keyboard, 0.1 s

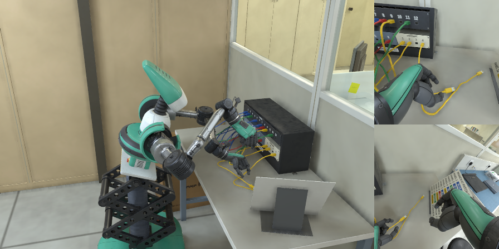R 276 728 1393, 11 98 17, 85 0 -53, 15, tips 15 26 125, 15 68 126, 6 44 74, -10 40 66, -21 39 60. L 295 955 1516, 40 76 -51, -81 4 -59, 14, tips 15 -27 124, 15 -68 126, 6 -43 74, -10 -40 66, -21 -39 59. Base. Camera 1776, 0 41 91, 100 0 0

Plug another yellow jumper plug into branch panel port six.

R> x1 L> d1
